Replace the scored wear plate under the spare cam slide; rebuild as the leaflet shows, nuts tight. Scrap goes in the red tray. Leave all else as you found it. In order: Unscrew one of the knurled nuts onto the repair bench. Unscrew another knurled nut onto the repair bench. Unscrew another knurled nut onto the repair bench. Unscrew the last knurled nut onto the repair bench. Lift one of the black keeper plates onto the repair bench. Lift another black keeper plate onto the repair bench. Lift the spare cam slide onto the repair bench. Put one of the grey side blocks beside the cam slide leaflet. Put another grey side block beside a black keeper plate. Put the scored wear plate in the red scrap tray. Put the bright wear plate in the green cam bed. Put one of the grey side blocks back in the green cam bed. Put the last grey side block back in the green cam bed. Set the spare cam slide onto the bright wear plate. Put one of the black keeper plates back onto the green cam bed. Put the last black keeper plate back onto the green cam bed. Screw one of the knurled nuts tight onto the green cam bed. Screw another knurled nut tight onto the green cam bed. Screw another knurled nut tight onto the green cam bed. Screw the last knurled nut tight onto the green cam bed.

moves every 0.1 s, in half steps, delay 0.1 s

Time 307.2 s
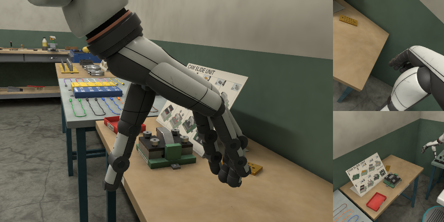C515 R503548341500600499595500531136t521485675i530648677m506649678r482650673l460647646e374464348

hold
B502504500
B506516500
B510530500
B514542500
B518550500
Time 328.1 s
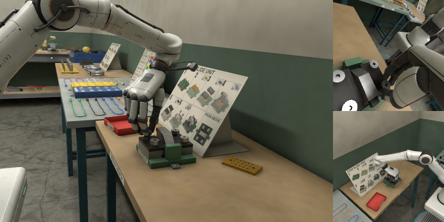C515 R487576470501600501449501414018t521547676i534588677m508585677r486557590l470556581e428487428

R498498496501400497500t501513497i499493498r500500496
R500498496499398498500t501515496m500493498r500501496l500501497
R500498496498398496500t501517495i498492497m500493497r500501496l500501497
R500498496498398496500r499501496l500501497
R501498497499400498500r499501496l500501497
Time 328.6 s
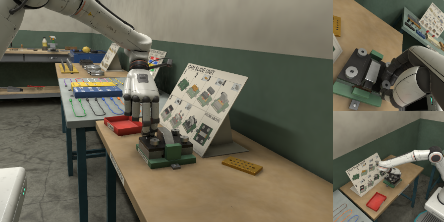C515 R487576470500600501531501405017t522547676i534587677m508584677r487557584l470558576e414476421

R501498497499406498500i499493498l500501497
R501498497501442497500
R501498497501482497500r500502499
hold
hold
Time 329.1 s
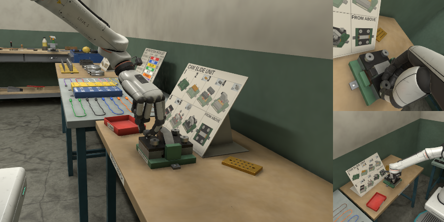C515 R487576470500600500583500444017t522547676i533587677m508584677r486559580l469559572e403468407

Rt500509498i499496499m500497499
Rt501500500i500499500m500499500r500499500
Rt500499500i500501500m500501500
R503500497502510499500t500499500i500502500m500502500
R502500499502546499500t500499500i500503500m500503500
R502498499500582500500t500498500i500504500m500503500
R500500500500600500500t501498500i500502500m500503500
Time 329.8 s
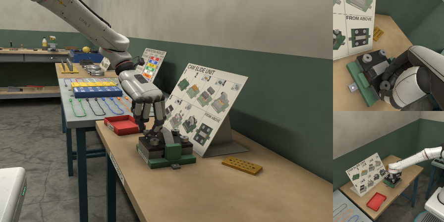C515 R487576470501600501567500426024t522543677i533590678m508587677r486559580l469559572e408471414

R499500498501602502500t501498499i500500499
R499500498502606504500t500499500i500499500m500503500r500499503l500499502
R500500500500606504500t499499500i500501500m500503500r500499505l500498505
R500502500500604504500i500502501
R500502500502598504500r500499508l501498507
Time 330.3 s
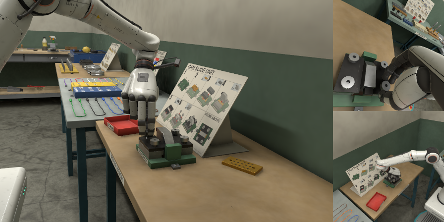C515 R487575470502600501488501401029t522541676i533591677m508591677r486558583l469558575e421482426

R499500498501560502500l501499506
R497498499501520502500r500500506l501499506
Rm500501500r500500503l500500503
Rr500500502
Rt500502500i500498500m500498500
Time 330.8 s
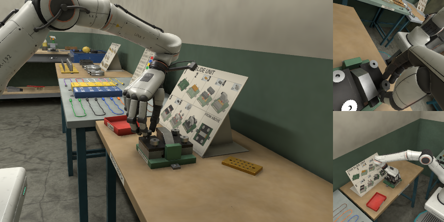C515 R487576470501600500445501417030t522541676i533593678m508592677r486557592l470556584e430489428

Rt500504500i500495500m500496500
R498498496t500504500
Rt500504500i500495500m501496500
Rt500504500i500501500m500496501
Rt500499500i500501500m500496501
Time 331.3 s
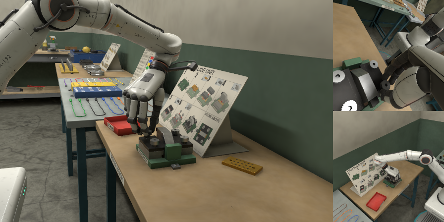C515 R487576470501600501445501417021t522545677i534588678m509587677r486557593l469556584e430488428

Rm500495500
Rt500507498i500495499m500498498l501500499
Rt501512497i499492498m500496497r500500496l501501496
Rt500509498i499494499m500497498
R499498498500494500500t501510497m500496498r500500496l501501496
R499498498500460500500t501512497i499493498m500495498r500500496l501501497
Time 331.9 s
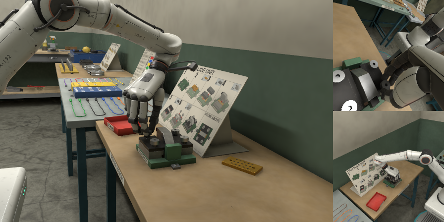C515 R487576470501600500445501417018t521547676i534587678m509585677r486557589l470557580e430488428

R498498496502422499500t501513497m500494498r500500496l500501497
R498498496501406497500t501513496i499492497r499501496l500500497
R500498496498402496500t501515495i498492497m499493497r499501496l500501497
R500498496498404496500t501518494i498491497m499492496r500501496l500501497
R500498496499404498500m500492497r500501497l500501497
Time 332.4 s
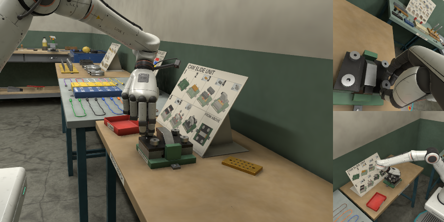C515 R487576470500600501509501400017t522547676i534586678m509585677r486557584l470558576e418479424

R500496496499404498500r500502498l500501497
R501496497498412496500m500493498
R501494497500446496500r499502499
R501492497501482497500
R501492497m500493497r499502499
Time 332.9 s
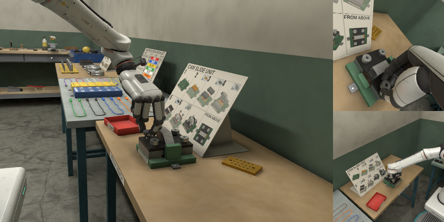C515 R487576470500600500578500437017t521547676i534586678m509584677r486559580l469560572e404469409

hold
hold
hold
R501476497
R501458497
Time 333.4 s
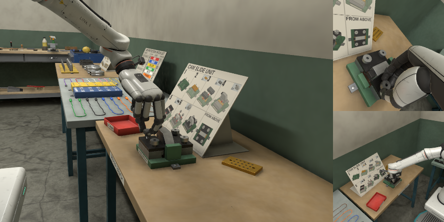C515 R487575470501600500578500437017t521547676i534586678m509584678r485561580l469560572e403468408

R501458493
R500474485500502500500
R504488463500506500500
R506500440500510500500
R509504417501514502500
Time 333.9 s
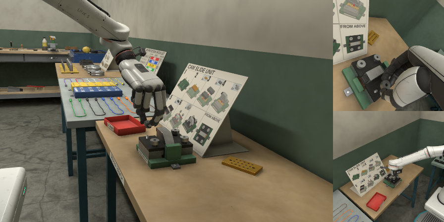C515 R488567466501600500577499436017t521548676i534586678m509584678r485561580l469560572e402467404

R510504404500518500500
R509504415498516501500
R507510436498512501500
R505528447498510501500
R504546450497508499500
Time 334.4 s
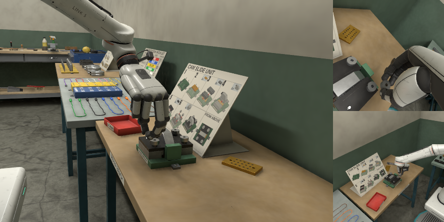C515 R490570444500600501567501426016t521548676i534586678m509584678r485561580l469560572e399465396

R506562445497510499500
R506570440498510501500
R505562452498508501500
R502546471499506498500
R499530487
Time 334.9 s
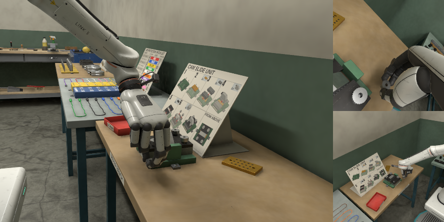C515 R492586431499600500561501421016t521548676i534586678m509584678r485561580l469560572e402465397

R498520495
R499508498
hold
R499500498
hold
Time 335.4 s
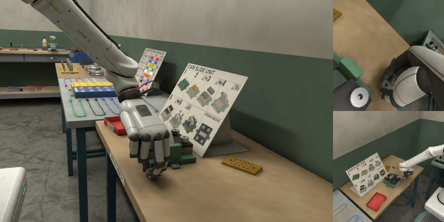C515 R492591430500600500560500420016t521548676i534586678m509584677r485561580l469560572e404466399

Rt501514496i499493498m500495498
Rt500505499i500498499m500498499
R499498498t500499500i500501500m500501500
Rt500499500i500501500m500501500
R499496498t500498500i499502500m500502500
R499480498t500498500i499502500m500502500
R500462500t500496500i500504500m500504500
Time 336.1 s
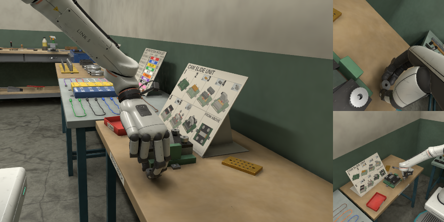C515 R492589430500600500560500420023t521544676i533589678m509587678r485561580l469560572e403466398

R499448507500504500500t500498500i500503500m500504500r500499501l500499501
R501442517500510500500t500498500m500504500r501496504l501498505
R503436536500518500500r501497509l500498504
R503436551501526502500t500498500r500500506l500498507
R504450564501534502500m500501500r500500504l501499505
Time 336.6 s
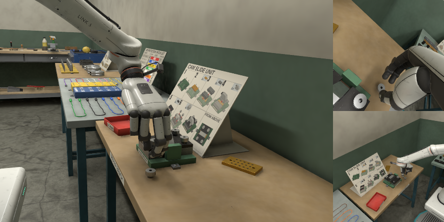C515 R493573437501600500549500413029t521541676i533592678m509592678r486558587l469557577e403466399

R504468568501536502500r500500503l501500504
R503486566501534502500r500500503l501500502
R503498557501530502500r500500503l500500502
R503516536501520502500r500500503l500500502
R501532517501510502500l500500502
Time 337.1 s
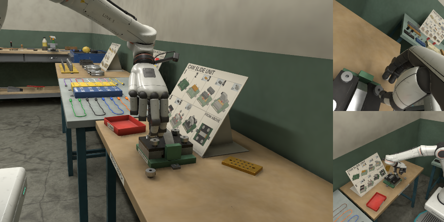C515 R494570452500600500523500403031t521540676i533592678m509593678r486558592l469556583e414472412

R500536504r500499502
R500532500l501499501
R498518496502500499500
R498506496
hold
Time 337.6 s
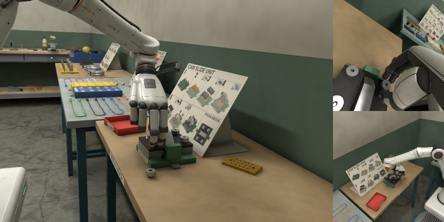C515 R494577453500600500521500402031t521540676i533592678m509593678r486557594l470556584e416474415

hold
R465498511t500499500
R439498520501500497500t500503500i500499500m500498500r500501498l500500499
R467498515t501505499i499495499m500497499r500500496l501500496
R518500505m500498499r500500496
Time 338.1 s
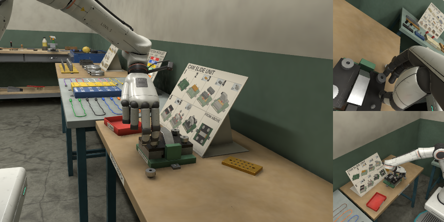C515 R487577456502600501521500402032t521543676i534601679m509591677r486557592l470556583e412473414

R549500507r499500496l501501496
R558496507t500501500r499500496l501501496
R546498480r500500496
R531498451r500501496l500501497
R497500460m500496499r500501497l500501497
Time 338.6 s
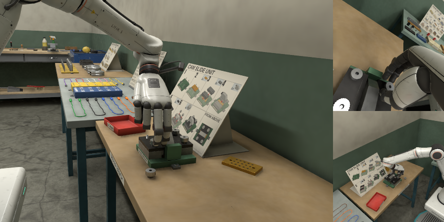C515 R498577452501600501521501402025t523543676i533589677m509591677r486557585l470557577e417475414

R471498480t499503499i501501500r500501497
R455500483r499502498l500501498
R447500480
R447502514r499502499
R461498554
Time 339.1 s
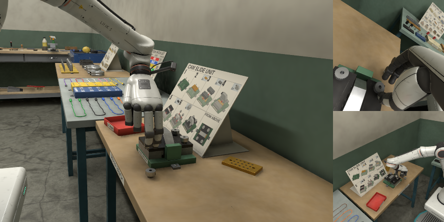C515 R488577450502600502521501402025t522544675i534590677m509590677r485559582l469559574e411471411

R497500547r500501499
R531500517
R556498508
R563500509
R546500480
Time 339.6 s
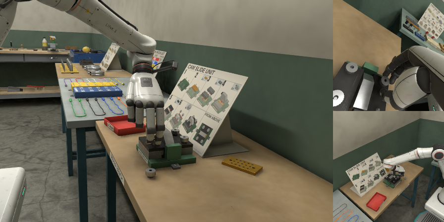C515 R494577456501600500519500402027t522546675i534594678m508596678r486560581l469559574e417475417

R529500452
R497498460r501500500
R473496479t499503500
R454500481
R447500480
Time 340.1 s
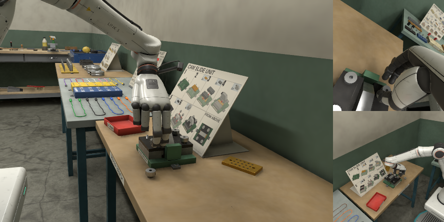C515 R494577450502600502521501402034t528535678i534589677m509590677r487560581l469559574e414472411

R449502514
R462498554t499510498i500499500m500499500
R495498548t500503499
R531500517m500499500
R556498508t500501500r499500500
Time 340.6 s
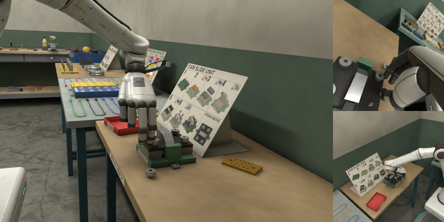C515 R487577455501600500519500402025t522547675i532597678m508589677r487560581l469559574e413473415

R565498509
R546500480
R532500453i499494499
R499500459
R473496479t498499500i501503501m500501501r500498507l501498507
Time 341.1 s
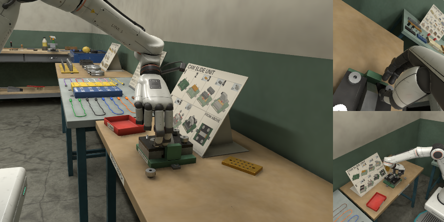C515 R498577451501600501520501402025t524542677i533587677m508589677r486560582l469559574e417475414

R454498481
R447500480t492504499i500502501
R449500514t491511498r500500503l500500502
R461498556t496511498r500500503l500500502
R496498550t500502500r500500503l500500502
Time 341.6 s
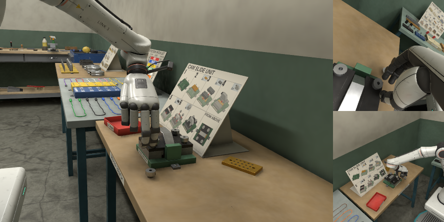C515 R486576454502600501521501402026t519544676i534592679m508590678r486558590l469556581e411472413

R531500517t502499500r500500503l500500502
R555498506i501494499
R560498506i501489497r500499502l501499501
R543500479i500487497l501499501
R529500452i499491498m501494499
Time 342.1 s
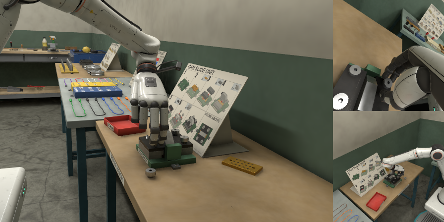C515 R496576456501600500520500402029t521543676i534590678m508597679r486557594l470556584e417475417

R499500457i500500501m501495499
R473496479t500502500m501499499
R457498482t498507499i500504501
R450500481t495509498m500501500
R450500515t495513498i500502500
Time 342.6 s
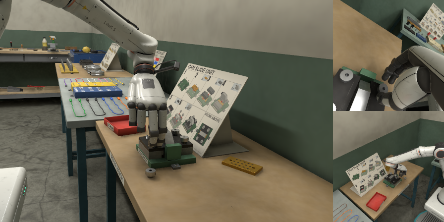C515 R492577449501600501521501402034t523534678i533589678m509590677r486557594l470555584e414472411

R463498556t498511498
R495498548t500501500
R531500517t501497500
R555498506i501494499
R562498508i501489498
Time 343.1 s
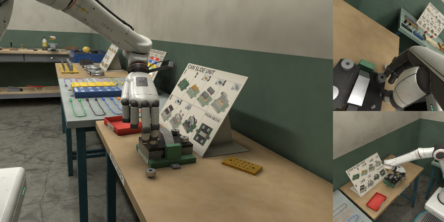C515 R490576455501600500519500402030t521544676i533600680m509591678r486557594l470555584e413473415

R545500478i500487497
R529500452t500499501i499492498m500493499
R499498457i500500501m500495499
R473496479i501503501m500499500
R455498483t497506499i500503501
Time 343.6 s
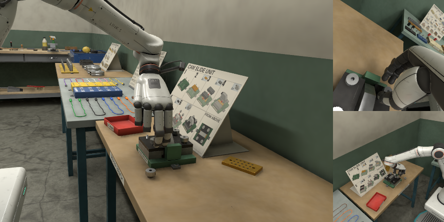C515 R496576450501600502521501402032t526535678i534587678m509590678r486557594l470555584e415473412

R450500481t495509498i500503500
R452500515t495513497
R463498556t498511497i500501500
R496498550t500501500
R531500517t501497501
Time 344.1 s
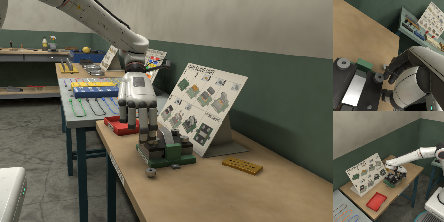C515 R486576456502600500520500402025t520546676i533595679m509590678r486557594l470555584e412472414

R555498506i501494499
R557498510i501489498
R525500493i499487498
R501500478i499490498
R490502478m500492498
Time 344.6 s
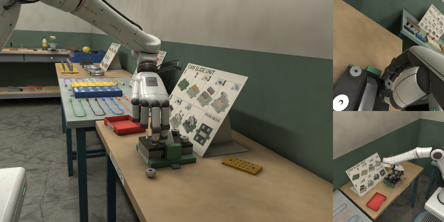C515 R495576454501600500521500402026t521543677i534587678m509593679r486557594l470555584e416474415

R493498490i500498499m500495498
Ri499500500m500499500
Ri499501500m500501500
R496498500i499502500
R478496514i500502500m500501500
R466496526
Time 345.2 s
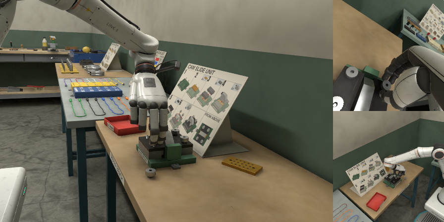C515 R494576453501600501521501402025t521543677i533588677m509590678r486557594l470555584e415474414

R479498518i500497499
R504500505i498490498
R519500503
R525500502i498487498
R526500475i498486497
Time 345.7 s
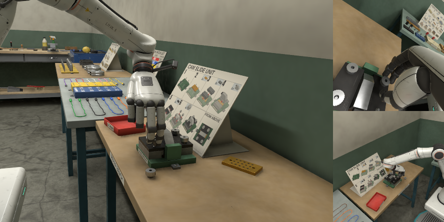C515 R492576456501600500520500402031t521543677i535598679m509593678r486557594l470555584e415474416

R521500449i498487497m501495499
R504498459i499497499m500496499
R486498482i500504501m500499500
R478500486t499510498i501506502
R476500484t498512497m500501500
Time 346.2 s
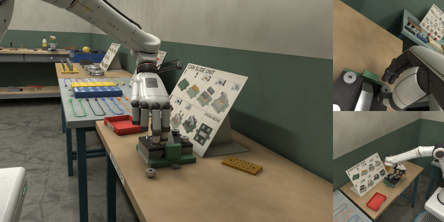C515 R494576450501600502521501402033t523534678i533587677m509590678r486557594l470555584e414472412

R471500519t498514497
R472498556t499515497
R493498544t500506499
R515500515t500498501
R526502504t500495501i499488498
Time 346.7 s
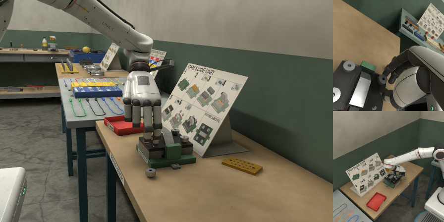C515 R491576456502600500520500402027t521547675i535602680m509591678r486557594l470555584e415474415

R523500503i498487497
R513500490i498487497
R503500477i498488496m501494499
R497498479i498491497m501494499
hold
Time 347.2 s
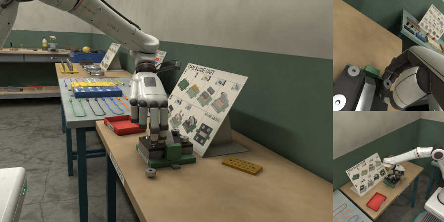C515 R494576454501600501521500402026t521543676i534588677m509592678r486557594l470555584e415474415

Rm500501500
Ri500498500
R497498497500506500500i500499500
R497498499500534500500i500499500
R497498499501564502500i500500501
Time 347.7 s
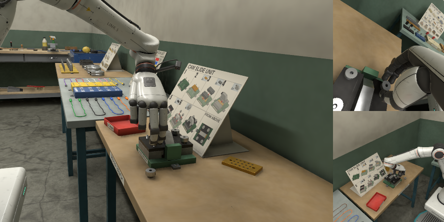C515 R494576453501600501516501401025t521543676i533587677m509590678r486557594l470555584e415474414

R499498498501578502500
R499500498501576502500i500501500
R499500498501546502500i500501500
Ri500501500
Ri500501500
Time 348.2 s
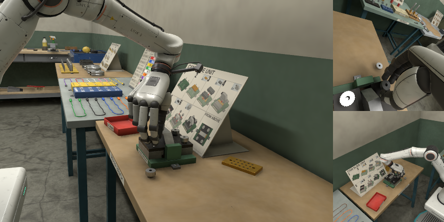C515 R494576453501600500461501408026t521543676i534589678m509590678r486557594l470555584e427482420

hold
Rt500502500m500497500
Rt500504500m500495500
hold
Rt500503500m500495500
Ri500499500m500499500
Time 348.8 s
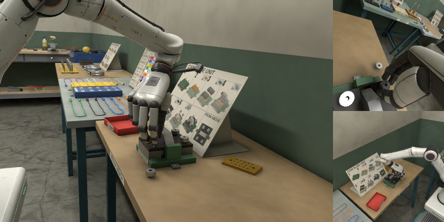C515 R494576453501600501461501408021t521546676i534590678m509586678r486557594l470555584e427482420

Rt501506498i500497499m499497498r500501497l500501497
R499498498500494500500t501510497i499495499m499496497r500500496l501500496
R498498496500462500500r500500496l501501496
R498498495499428498500t501510497i499495499m500495498r500500496l501501496
R498498495501412497500t501512496m500495498r500500496
R500498496499408498500t501514496i499495498m500494498r500501496l500501497
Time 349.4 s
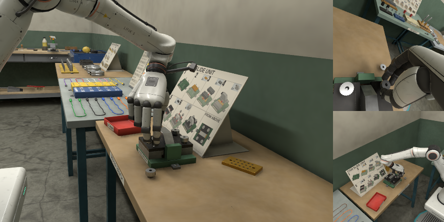C515 R494576453501600501497501400018t522547676i533588678m508585677r486557588l470557579e418475416

R500496496499408498500t501516496i499494498m500493498r500501496l500501497
R500496496499408498500t501517495i499494498r499501496l500501497
R500498496501410497500m500493497r499501496l500501497
R503498497501410497500l500501497
R503498497501408497500r500502498l500501498
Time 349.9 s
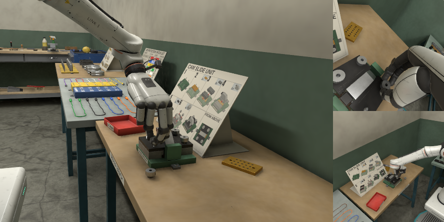C515 R493576453500600501575501434017t521547676i533587677m508584677r486558582l469559574e402466400

R501498497501410497500
R501498497503416497500
R501498497503424497500r499502499
R502496499503444497500
R502492499503472497500
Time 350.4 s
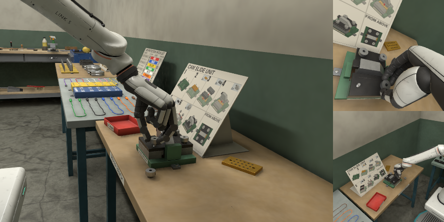C515 R493576453500600500600500500017t521548676i533587677m508584677r486560580l469559572e392463387

R502492499
hold
hold
hold
R502476499
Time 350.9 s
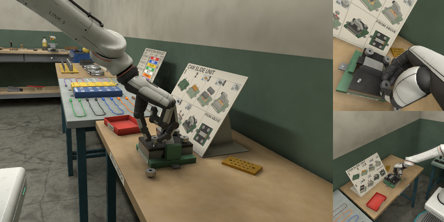C515 R493575453501600501599499513017t521548676i533587677m509584677r485561580l469559572e389463385

R501458497500502500500
R501456493500506500500t500516495i499493498
R502472484501512502500t499510497i499496499m500496499r500500499
R504490470500522500500t499512496i499495498m500495498
R504508459500532500500t500514495i499494498m500493497
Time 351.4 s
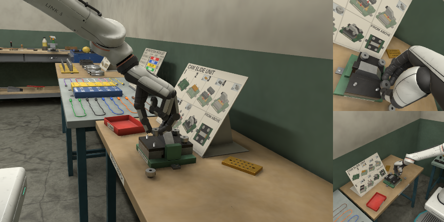C515 R494567452501600501600499508017t521548676i533588677m509585677r485561580l469559572e387463383

R504518455500536500500t501516495i499493498m500492497
R506522454498536501500
R505524452498536501500
R504524455498536501500m500491496
R503524453498536501500
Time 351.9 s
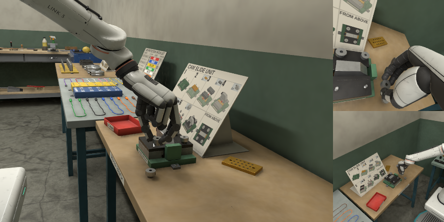C515 R495572440501600502597499477017t521549675i534588677m509586678r485561579l469559572e388463384

R504524455496536502500
R505524452496536502500
R506522454497534499500
R504522455498536501500
R504522455498536501500
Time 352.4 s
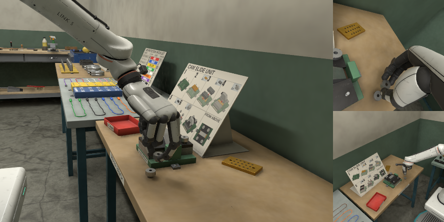C515 R497579426501600501582500443017t521549675i534588677m509586678r485561579l469559572e394463389

R504526455498536501500
R503528457498534501500
R503532468498526501500
R503534477497516499500
R500528489
